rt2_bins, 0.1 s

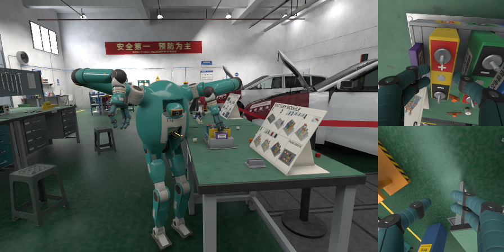R 395 -449 205, 28 -16 -95, -46 84 -28, 31, tips 0 -25 146, 12 24 147, -12 24 147. L 420 153 111, 21 19 -96, -86 50 -9, 35, tips 0 27 146, 12 -25 147, -12 -25 147. Base. Camera 1357 -710 378, -81 55 -19, 56 82 -3

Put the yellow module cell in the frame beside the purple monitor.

0 128 128 128 128 128 128 192 128 128 128 128 128 128 128 128 128 128 129 137 128 128 129 170 128 128 128 128 128 128 128 128 128 128 128 128
